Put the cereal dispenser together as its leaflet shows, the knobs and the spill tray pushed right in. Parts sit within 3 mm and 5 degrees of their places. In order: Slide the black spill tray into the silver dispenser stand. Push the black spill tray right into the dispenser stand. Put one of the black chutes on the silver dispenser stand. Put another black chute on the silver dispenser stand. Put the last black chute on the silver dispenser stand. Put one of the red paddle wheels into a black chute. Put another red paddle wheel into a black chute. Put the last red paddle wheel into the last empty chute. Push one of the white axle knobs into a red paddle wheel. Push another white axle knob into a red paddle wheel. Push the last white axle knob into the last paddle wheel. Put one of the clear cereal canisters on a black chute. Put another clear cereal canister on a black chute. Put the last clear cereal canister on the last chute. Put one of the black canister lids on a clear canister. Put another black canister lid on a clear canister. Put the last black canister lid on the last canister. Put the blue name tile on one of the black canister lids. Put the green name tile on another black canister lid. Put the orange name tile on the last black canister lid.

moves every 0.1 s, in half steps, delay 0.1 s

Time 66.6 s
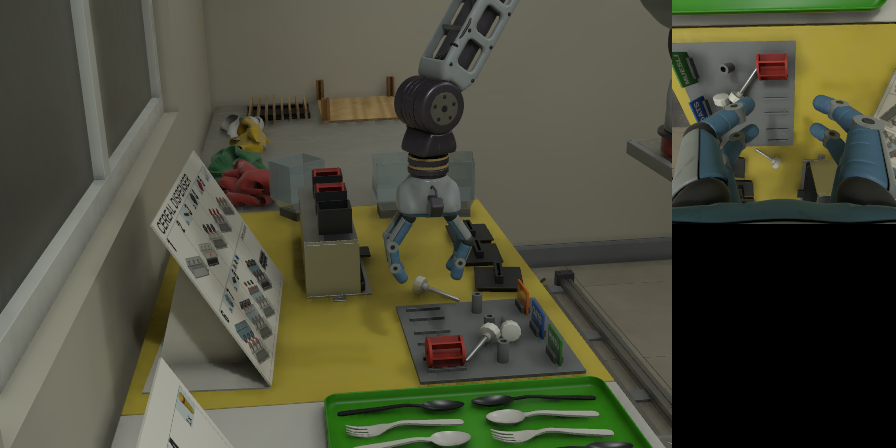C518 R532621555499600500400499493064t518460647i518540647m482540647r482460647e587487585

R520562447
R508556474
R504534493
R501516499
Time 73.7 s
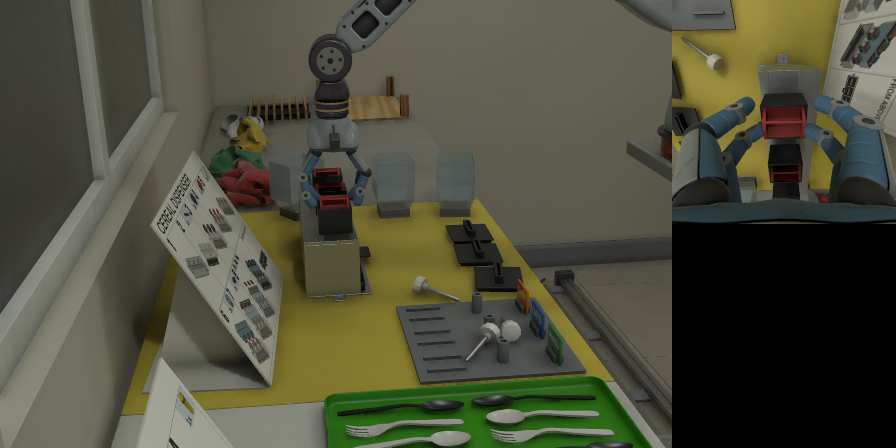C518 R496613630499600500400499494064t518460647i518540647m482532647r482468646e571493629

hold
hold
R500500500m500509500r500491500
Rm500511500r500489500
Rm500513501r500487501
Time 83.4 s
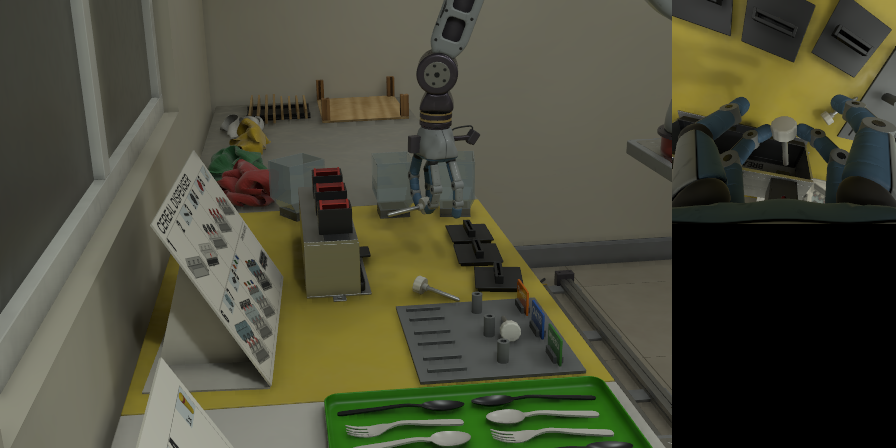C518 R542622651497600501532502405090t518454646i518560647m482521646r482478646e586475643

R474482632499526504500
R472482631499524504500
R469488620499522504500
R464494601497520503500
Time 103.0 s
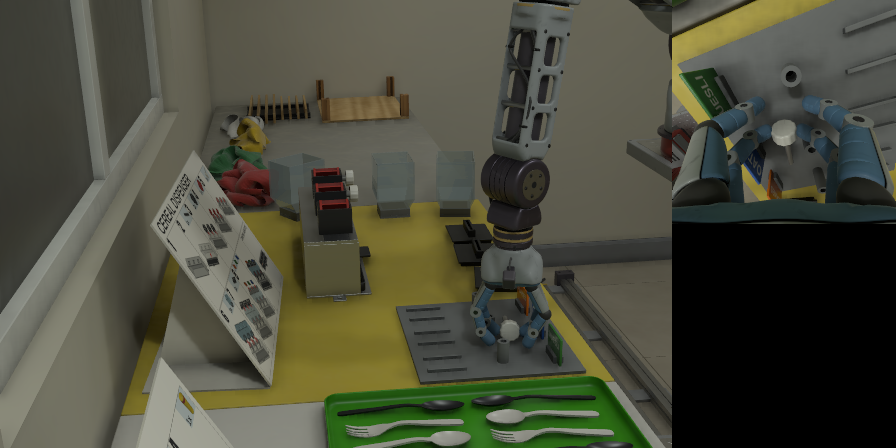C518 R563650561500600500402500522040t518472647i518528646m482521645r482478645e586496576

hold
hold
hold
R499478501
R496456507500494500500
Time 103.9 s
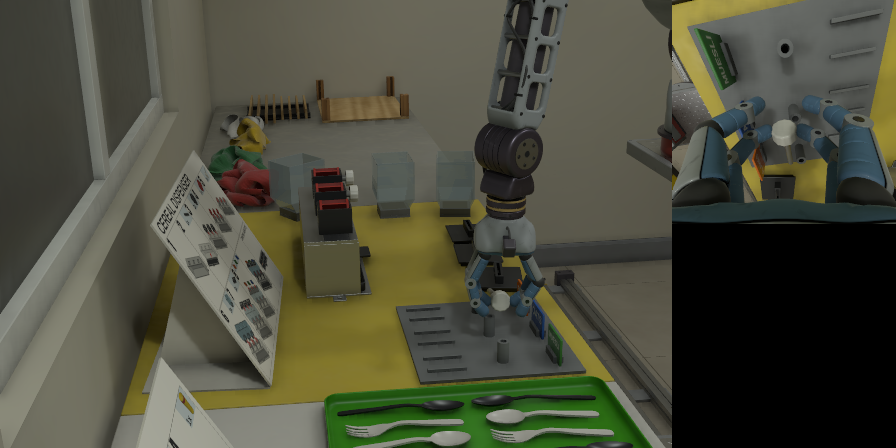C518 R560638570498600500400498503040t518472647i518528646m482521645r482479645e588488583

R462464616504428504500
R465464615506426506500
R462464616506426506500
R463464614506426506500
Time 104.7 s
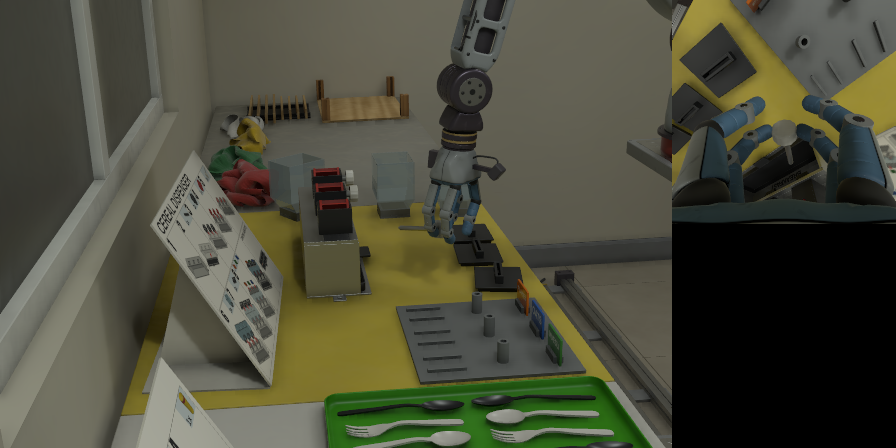C518 R546624616491600500445495417040t518472647i518528646m482521645r482479645e587474617

R460472600510436504500
R457484580507446504500
R457500548506466503500
R464510521
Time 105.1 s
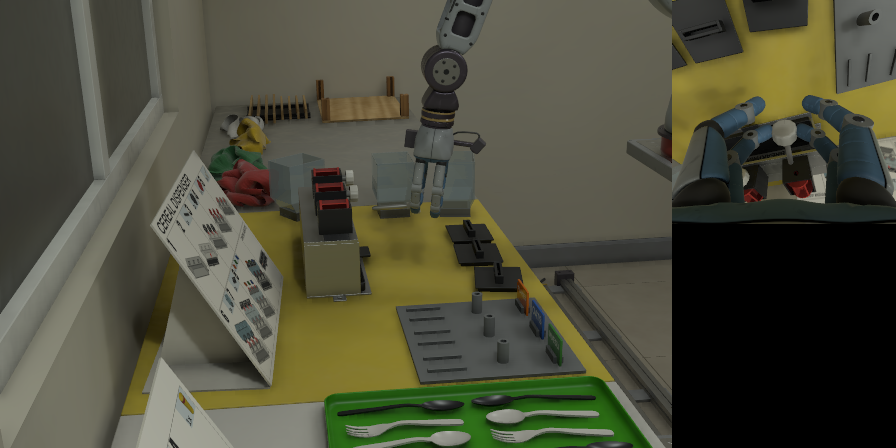C518 R537619634488599501483499401040t518472647i518528646m482521645r482479645e588472631

R480510503503496500500
R493504502
hold
hold
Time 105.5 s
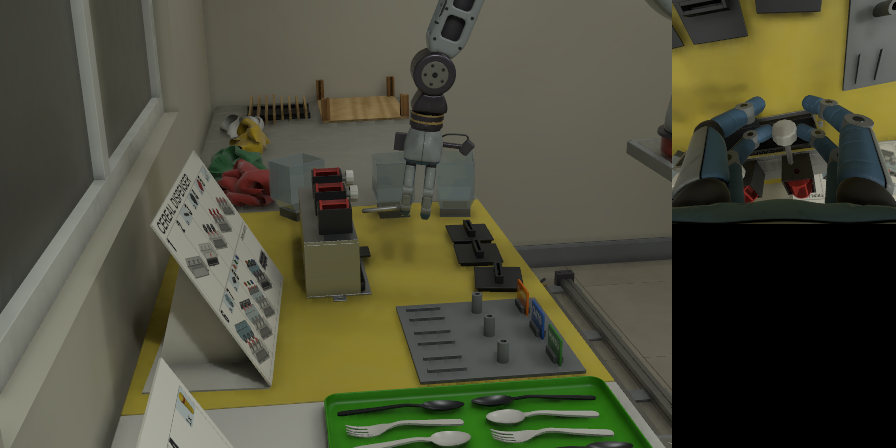C518 R534620636488599502487500401040t518472647i518528646m482521645r482479645e586475632

hold
R492500500499496504500
R483500500499492507500
R477502501499490507500
R476502499500490506500
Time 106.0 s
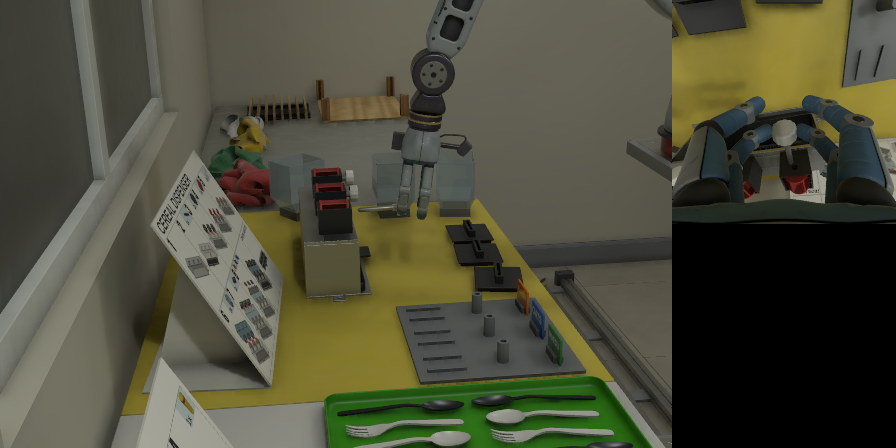C518 R532620636485599501490499400040t518472647i518528646m482521645r482479645e586475633

R474502498
R470500496
R462502497
R453502497
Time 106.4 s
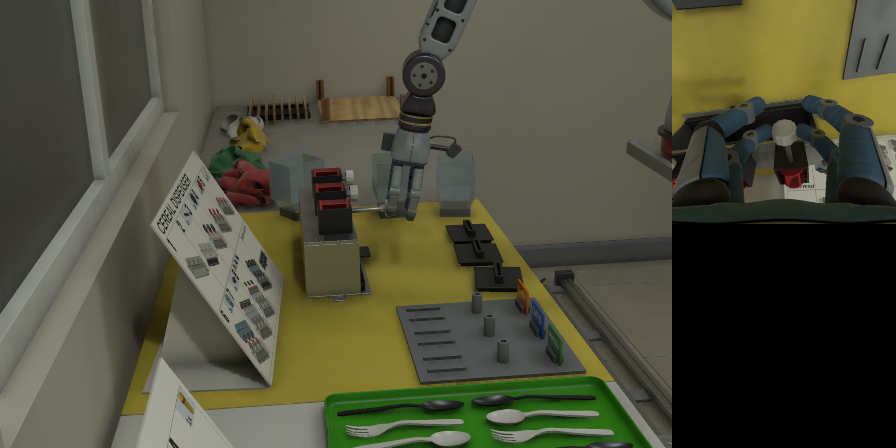C518 R526621635483599500494499400040t518472647i518528646m482521645r482479645e584477632

R449502496
R449500496
R456500497
R469500498
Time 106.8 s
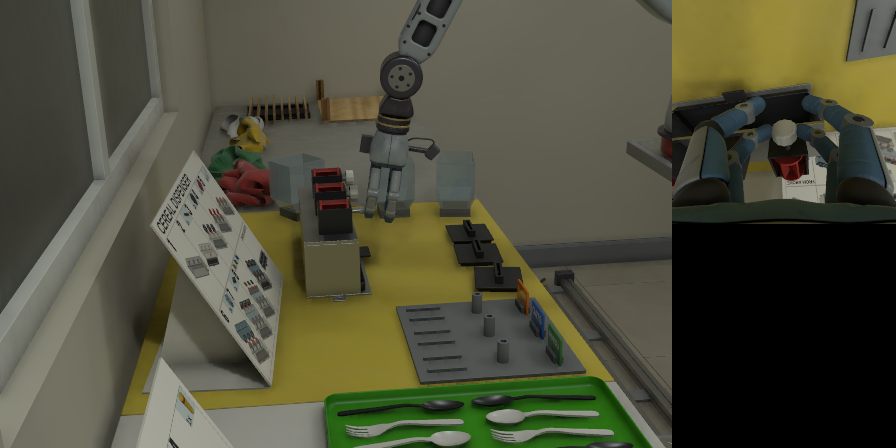C518 R516621635484599500494499400040t518472647i518528646m482521645r482479645e580481632

R484500499
hold
hold
R500500500
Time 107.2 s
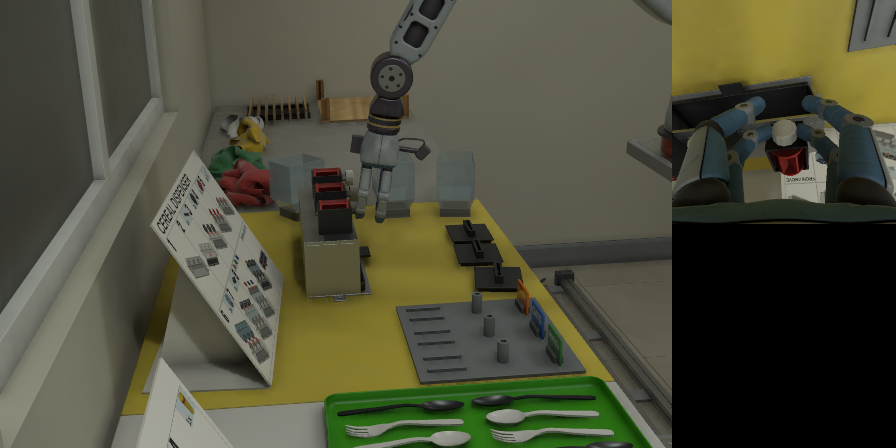C518 R513621635483599500494499400040t518472647i518528646m482521645r482479645e579483632

hold
Rm500508500r500492500
Rm500507499r500493499
hold
Rm500509500r500491500
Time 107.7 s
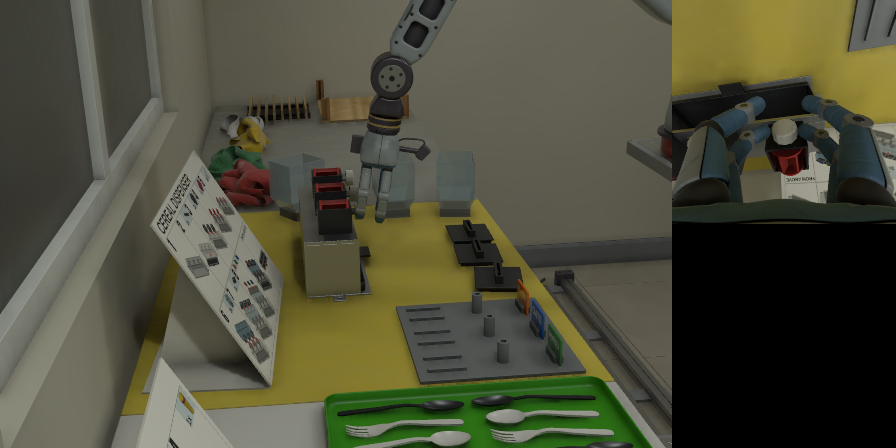C518 R513621635483599500494499400040t518472647i518528646m482526645r482474644e579483632

Rm500505501r500495502
Rm500503502r500497502
hold
Rr500501501
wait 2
R500482500
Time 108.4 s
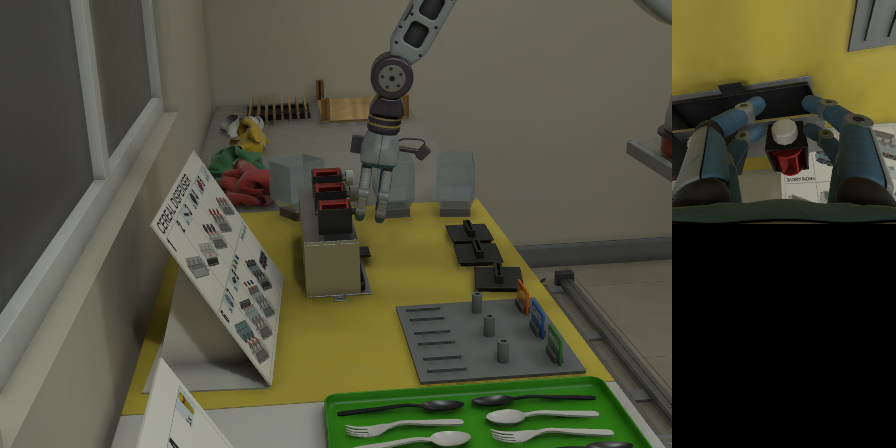C518 R513621635483599500494499400040t518472647i518528646m482531647r482468646e579483632

R500462500
R500440500
R500436500
R500444500
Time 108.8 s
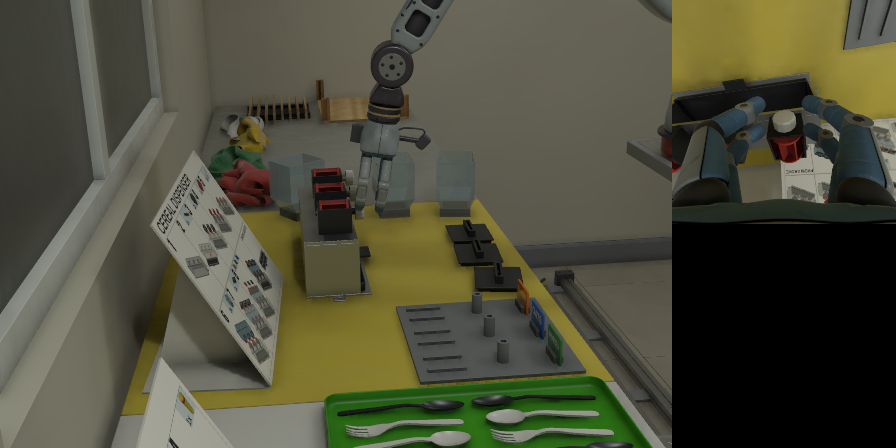C518 R513616635483599500494499400040t518472647i518528646m482531647r482469647e582479632

R500462500
R500482500
R500492500
hold
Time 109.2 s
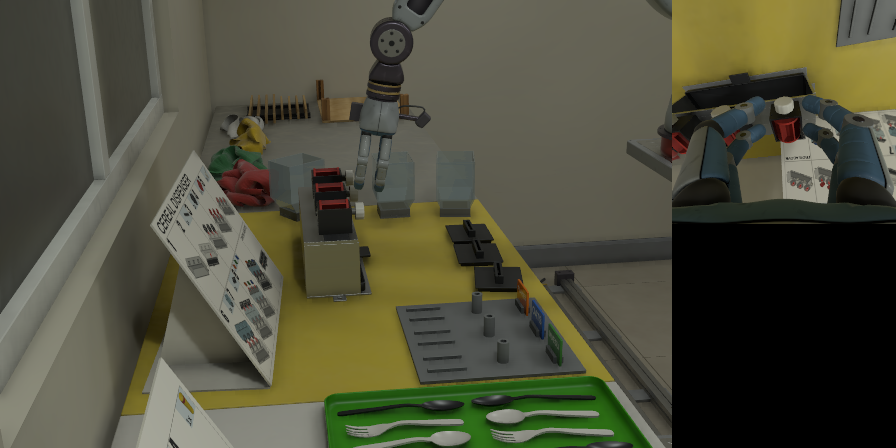C518 R513606635483599500494499400040t518472647i518528646m482531647r482469647e587474631

R500500500
hold
B500497500
B500488500
B500474500
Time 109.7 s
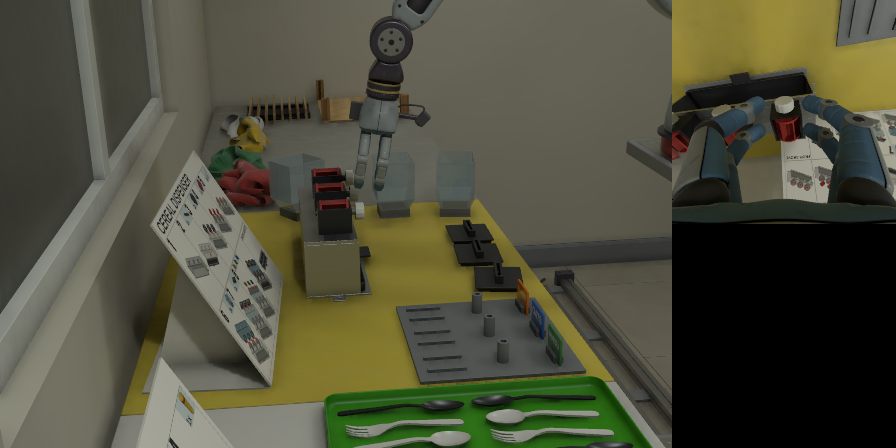C518 R512606635483599500494499400040t518472647i518528646m482531647r482469647e586474632

B500460500
B500449500
B500441500
B500435501
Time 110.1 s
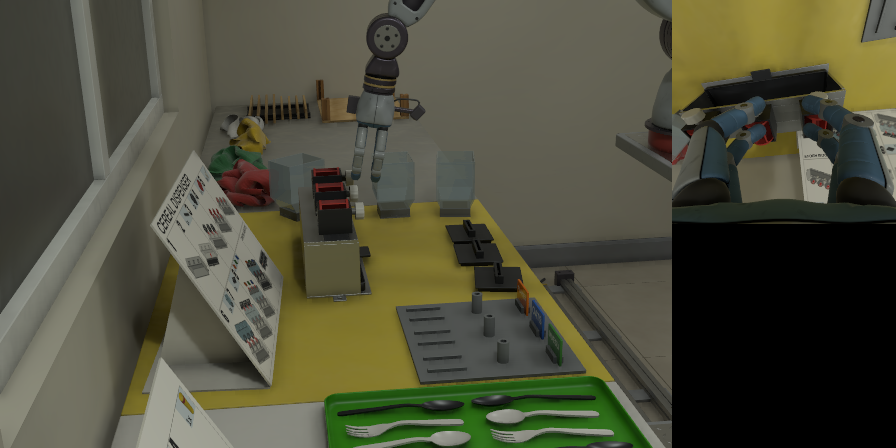C518 R512606649483599500494499400040t518472647i518528646m482531647r482469647e586474646

B500432501
B500432500
B500436500
B500442500
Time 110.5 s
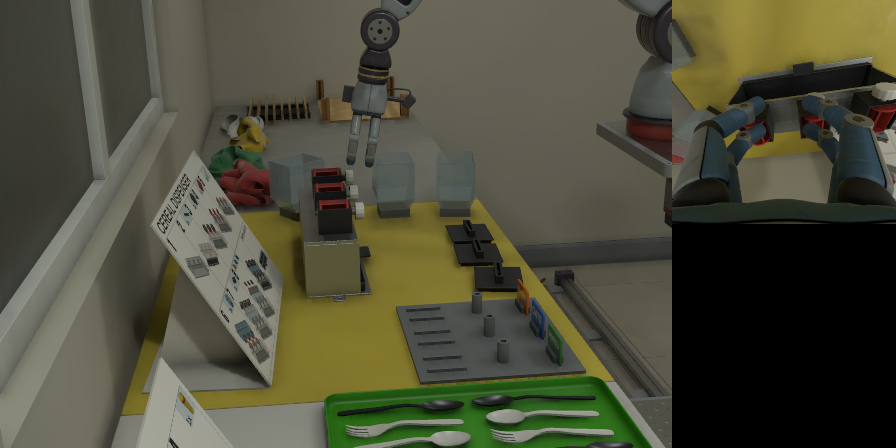C518 R509606679483599500494499400040t518472647i518528646m482531647r482469647e584474672

B500451501
B500463500
B500476500
hold
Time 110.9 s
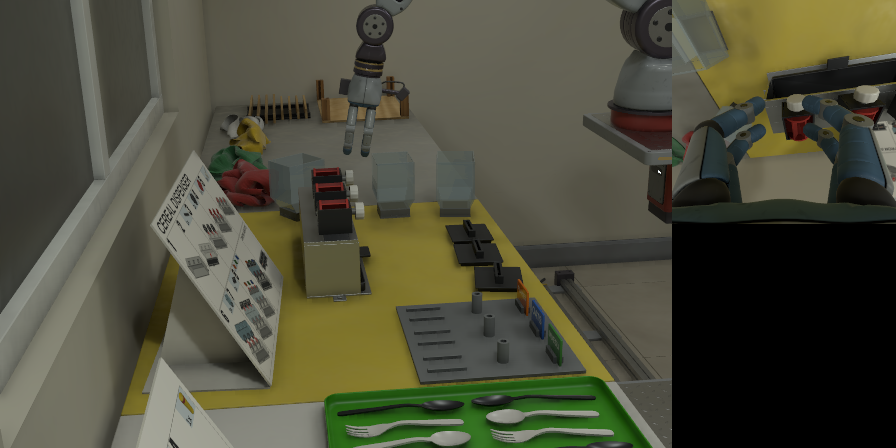C518 R508606697483599500494499400040t518472647i518528646m482531647r482469647e582474693

hold
hold
hold
hold
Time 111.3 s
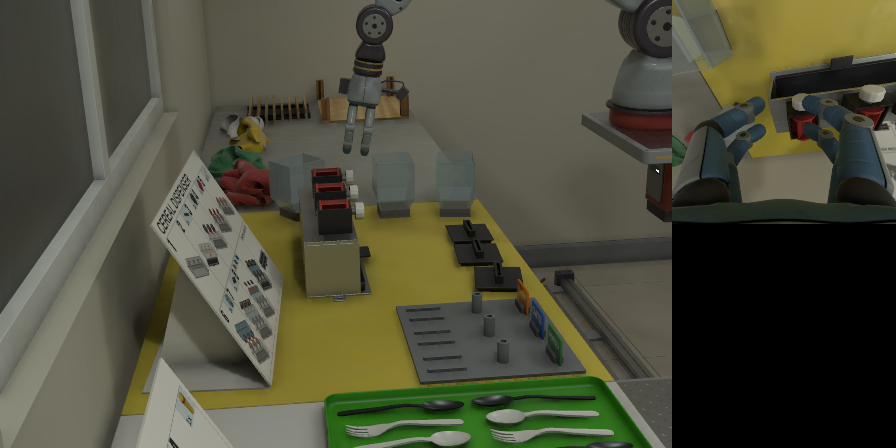C518 R508606698483599500494499400040t518472647i518528646m482531647r482469647e582474695

hold
R507502513499514499500t500495500i500505500m500501500r500498500
R515502528496530496500t500492500i500508500m500505500r500495500
R524504548491548495500t500489500i500511500m500508500r500491500
R530504559490562493500t500489500i500512500m500511500r500489500
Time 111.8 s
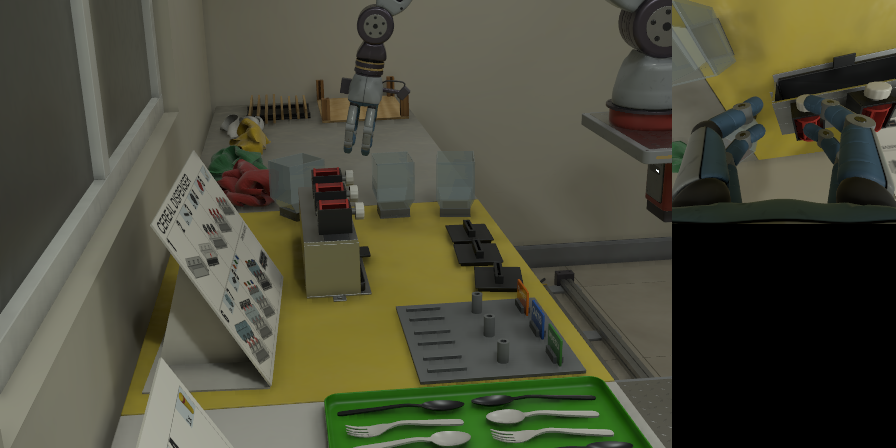C518 R510606701484599501485498401048t518468647i518532646m482532647r482467647e582474697

R534506568491572492500t500489500i500512500m500512500r500488500
R536506573491578492500t500489500i500512500m500512500r500488500
R539506575493580490500t500489500i500512500m500512500r500488500
R540506577493582490500t500490500i500511500m500511500r500490500
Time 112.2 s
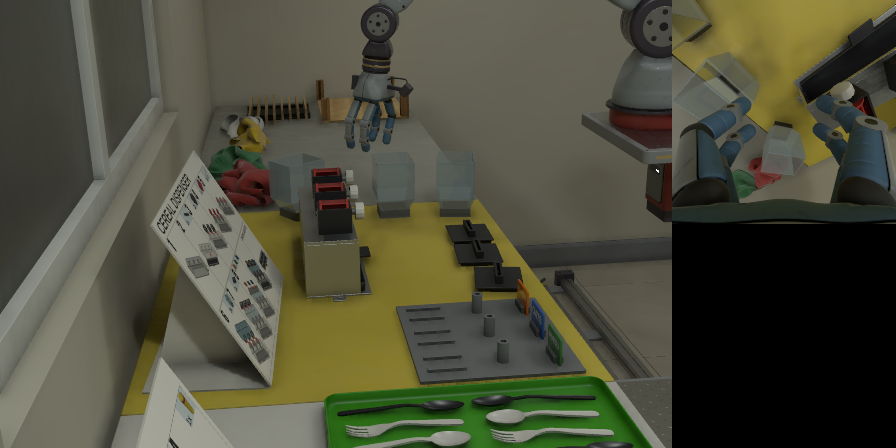C518 R515607712489599500447494416072t518456647i518544646m482544647r482456647e584473704

R540506577496582490500i500507500m500507500
R539508575496580490500
R534516566497570492500
R527526553498558493500
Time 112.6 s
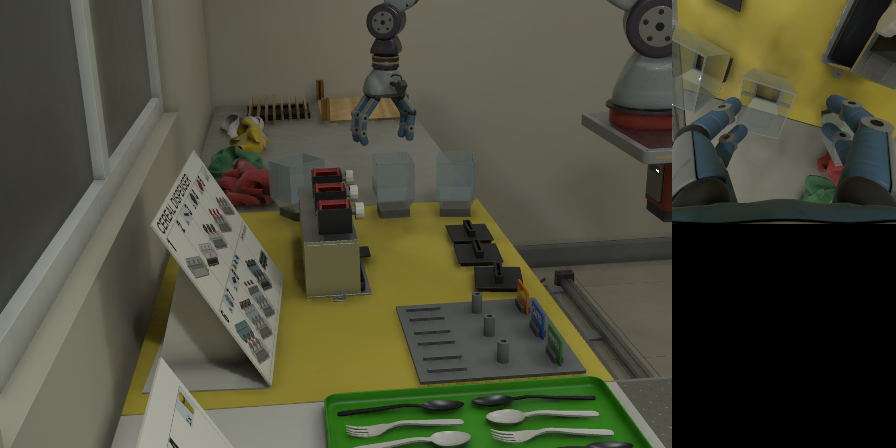C518 R524608727496600500409496459094t518445647i518555647m482555647r482445647e585473712

R516532532501536496500
R506532514501516499500
R501520501
hold
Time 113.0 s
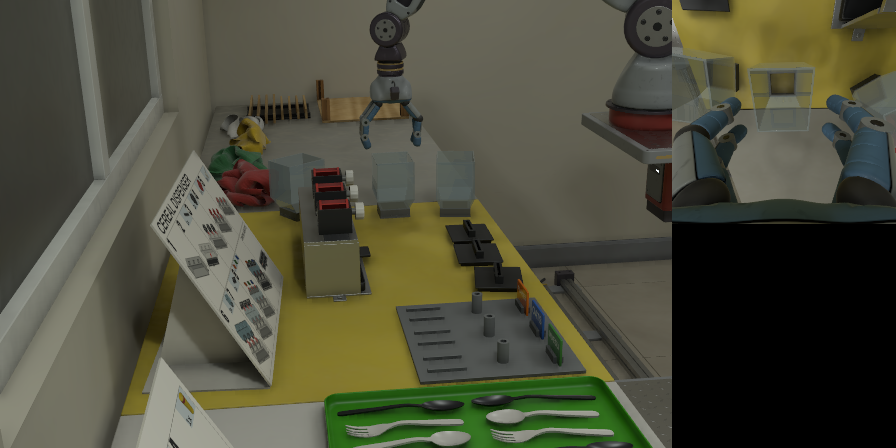C518 R529613736500600500400500492095t518444647i518556647m482556647r482445647e584477718

R500500500
hold
hold
R501514499
R501528499
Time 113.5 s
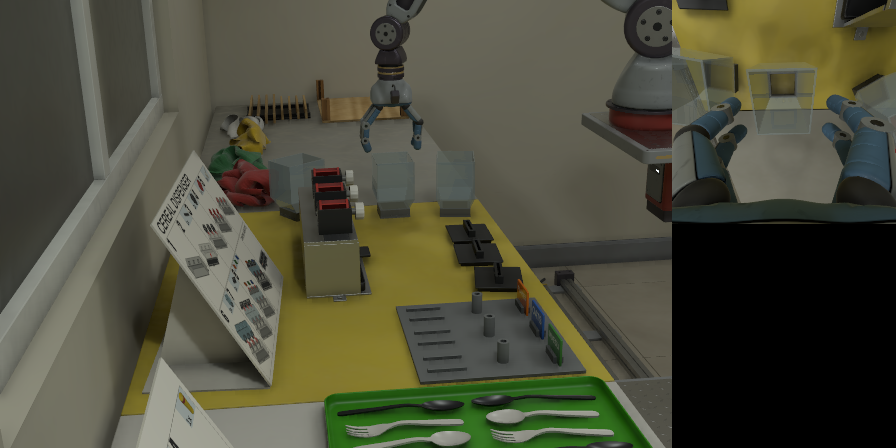C518 R529615736500600500400500493095t518444647i518556647m482556647r482445647e583477718

R503540500
R503542500
R500536500
R500526500
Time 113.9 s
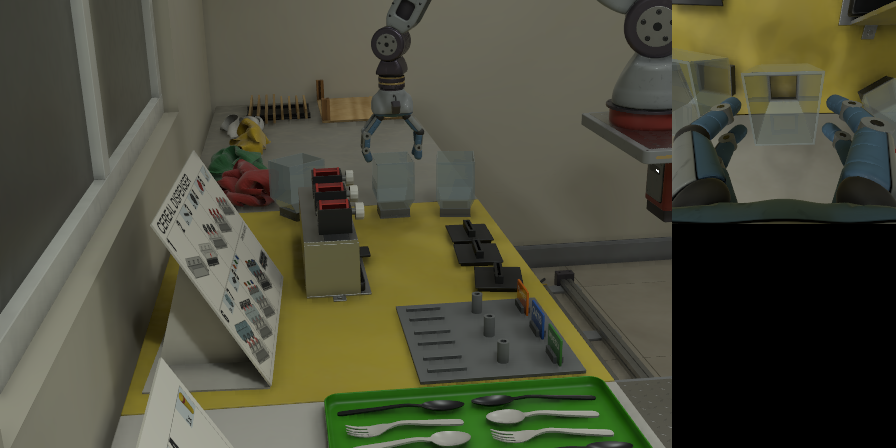C518 R529622736500600500400500493095t518444647i518556647m482556647r482445647e580481719

R500512500
hold
hold
hold
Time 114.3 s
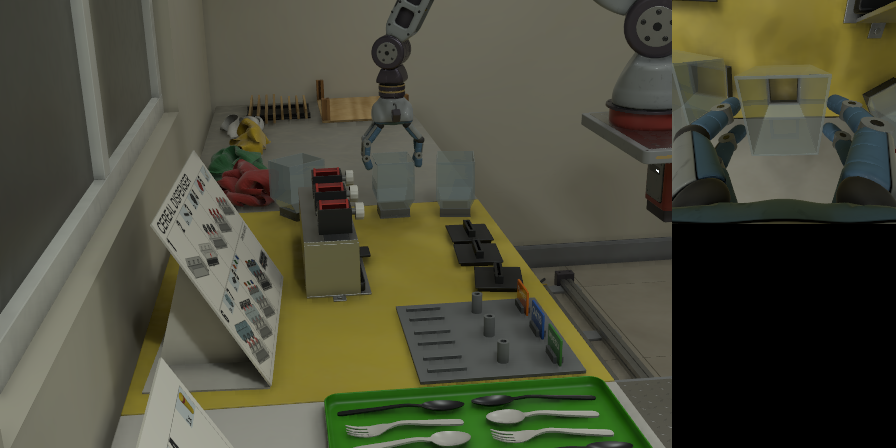C518 R529625736500600500400500493095t518444647i518556647m482556647r482445647e578483719

Rt500506500i500497500m500497500r500503500
Rt500508500i500495500m500496500r500504500
Rt500506500m500496500r500504500
Rt500502500i500495500m500496500r500504500
Rt500495500i500495500m500496500r500504500
Ri500499500m500495500r500505500
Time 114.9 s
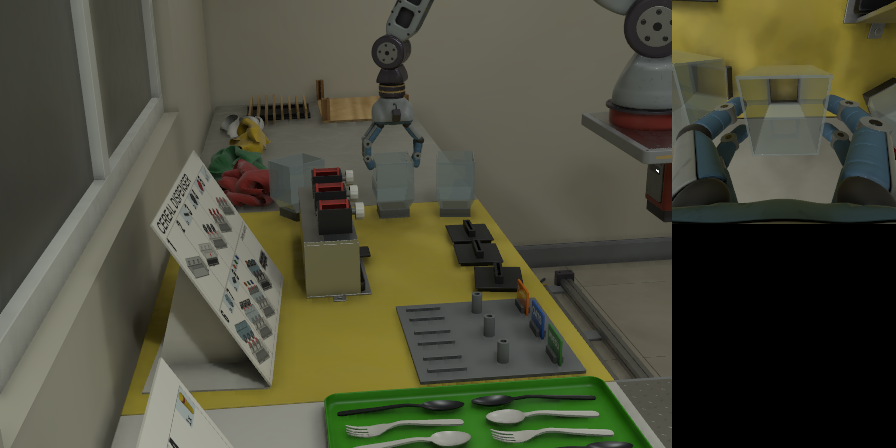C518 R529625736500600500400500493085t518451647i518551647m482552647r482449647e578483719

Ri500501500m500495500r500505500
Rt500503500i500497500m500498500r500503500
Rt500509500i500489500m500491500r500509500
Rt500513500i500482500m500484500r500516500
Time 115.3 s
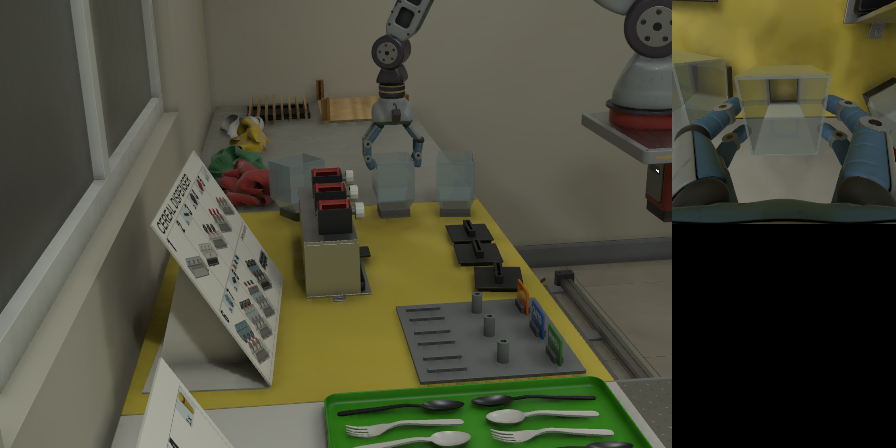C518 R529625736500600500400500493086t518448647i518550646m482550647r482450647e578483719

Rt500512500i500481499m500481499r500519499
Rr500519499
R500488500m500483499
R500466500
R498434496
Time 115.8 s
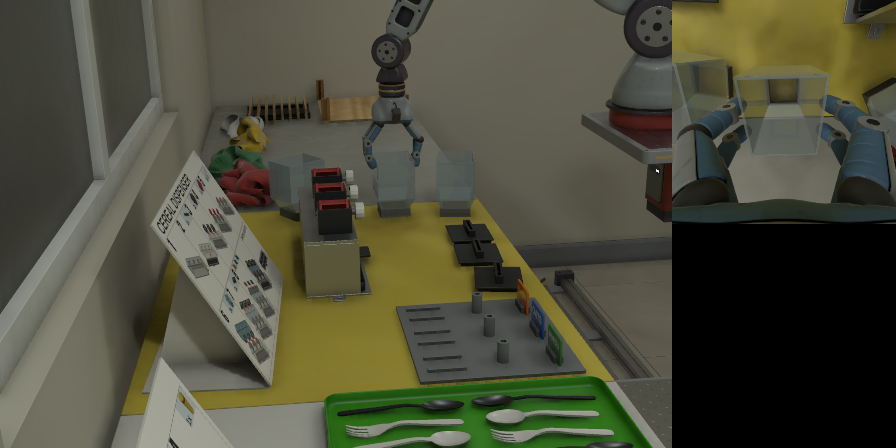C518 R529624736500600500400500493081t518451647i518548647m482548647r482451647e578483719

R496402490
R492384479
R488380464
R480390440499500499500
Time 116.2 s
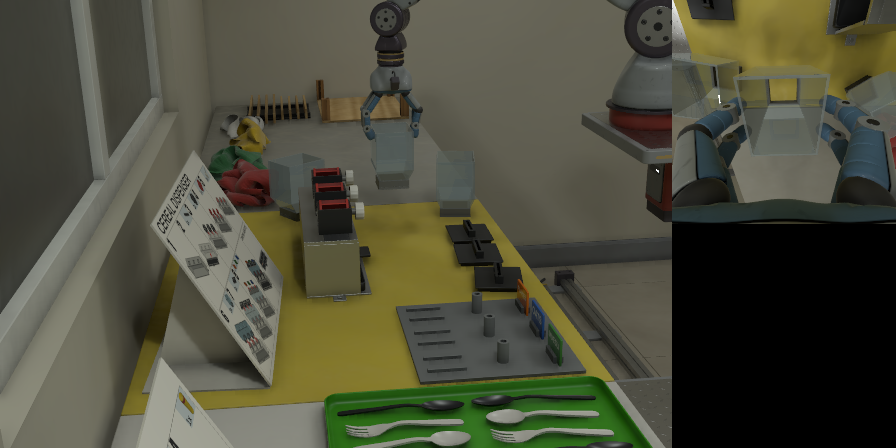C518 R528604733500600500400500493081t518451647i518548647m482548647r482451647e587472715

R474400420
R468420403
R465440392
R460460382
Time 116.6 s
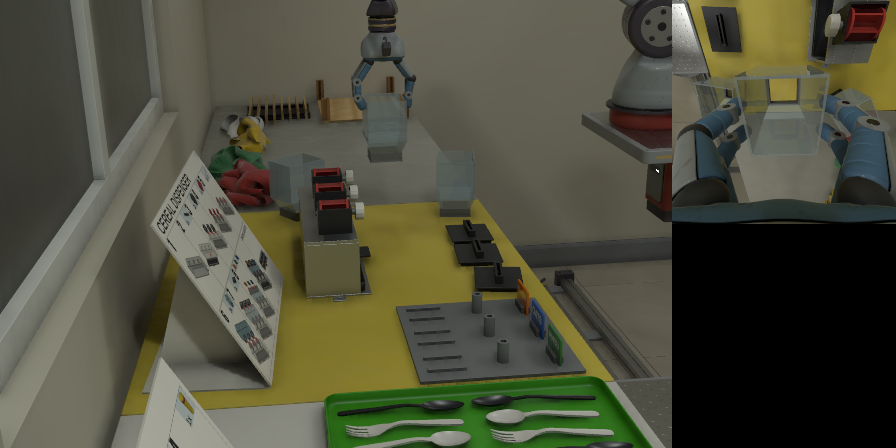C518 R524587719500600500400500493081t518451647i518548647m482548647r482451647e594464705

R460472376
R460482376
R459486375
R459488375499502501500
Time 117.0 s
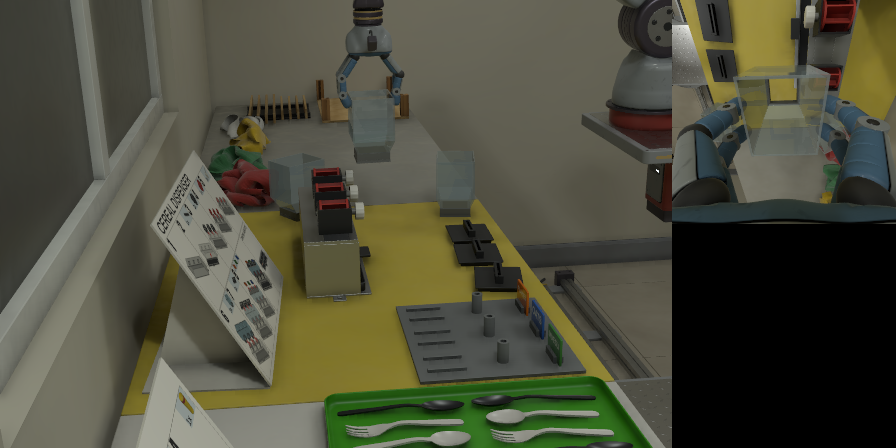C518 R514581692500600500400500493081t518451647i518548647m482548647r482451647e593464694

R460490374
R459488375
R459488375
R460488376
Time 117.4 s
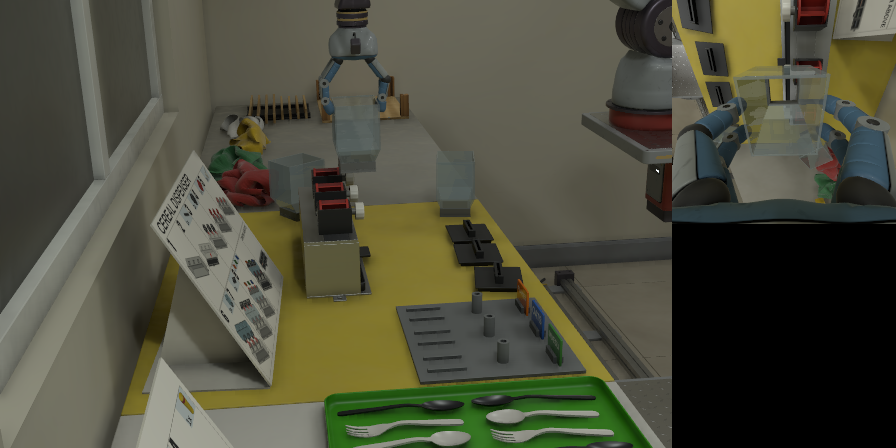C518 R506578667500600500400500494081t518451647i518548647m482548647r482451647e588469682

R462488375
R462494381
R466502393
R474516423
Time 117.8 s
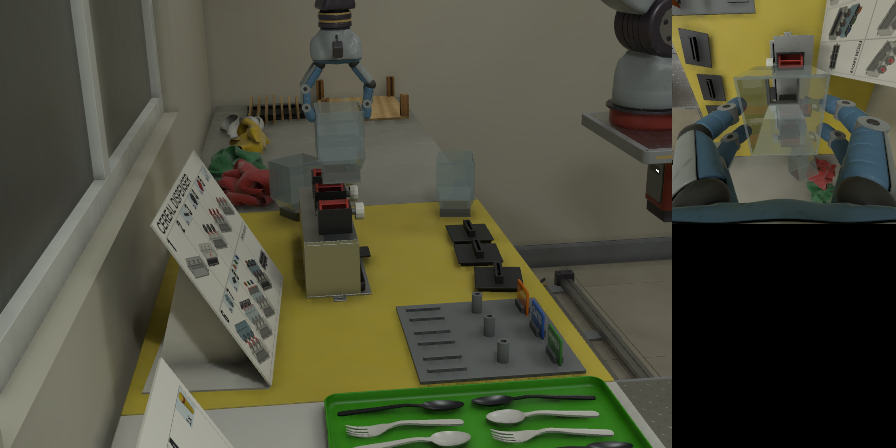C518 R498577642500600500400500493081t518451647i518548647m482548647r482451647e582477670

R486528456
R494528486
hold
hold
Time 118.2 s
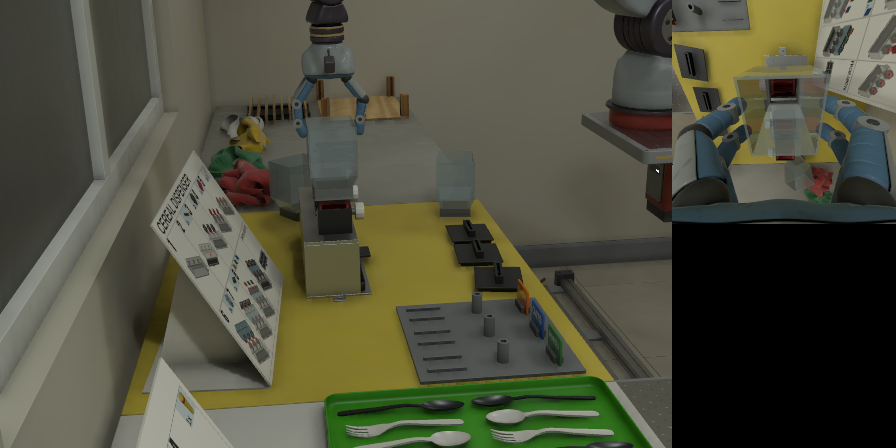C518 R495581634500600500400500493081t518451647i518548647m482548647r482451647e578484664

hold
R500500500
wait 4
R501500499
hold
hold
hold
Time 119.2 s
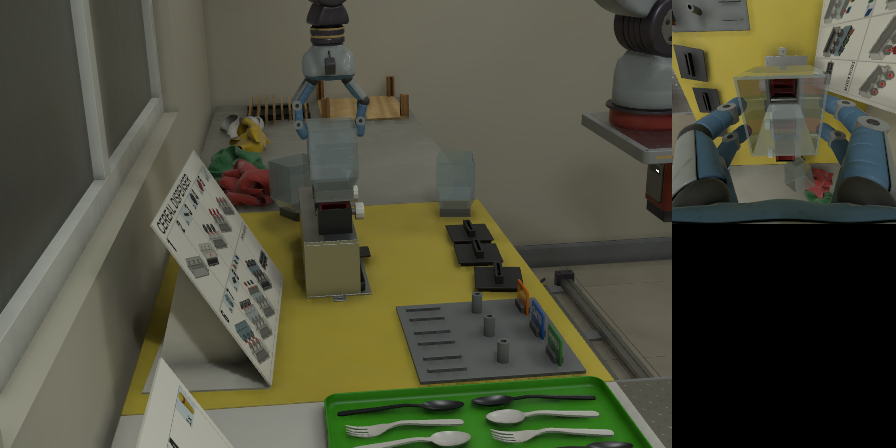C518 R495582634500600500400500493081t518451647i518548647m482548647r482451647e578484664

R493500507497500494500
R485502513491500489500
R479504519488502486500
R482504519488502486500
R486510514491500489500
